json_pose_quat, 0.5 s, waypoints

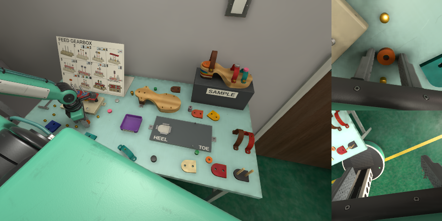R 495 -412 522, 0 0 -100, 0 -100 0, 110. L 317 595 12, 0 0 -100, -61 -79 0, 40. Base. Head 27 52. Camera 120 35 659, 55 28 -79, 46 -89 0
{"right": {"position": [0.495, -0.412, 0.522], "rotation": [0.000, 1.000, 0.000, -0.001], "gripper": 0.110}, "left": {"position": [0.317, 0.595, 0.012], "rotation": [0.001, 0.946, -0.324, 0.002], "gripper": 0.040}, "base": [0.000, 0.000, 0.000], "head": [0.473, 0.907]}

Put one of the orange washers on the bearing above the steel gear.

{"left": {"rotation": [0.000, 0.946, -0.324, 0.002], "gripper": 0.000}, "head": [0.472, 0.907]}
